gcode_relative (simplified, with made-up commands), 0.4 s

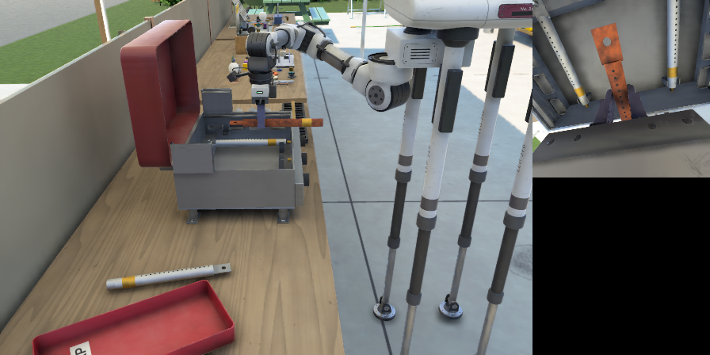R 625 106 208, 2 1 -100, 1 -100 -1, 23. Base. Camera 545 1379 674, 5 -89 -45, -100 -4 -3

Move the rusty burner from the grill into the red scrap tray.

G91 G1 X-9.3 Y0.5 Z0.1 A0.0 B0.0 C0.0 S0.0
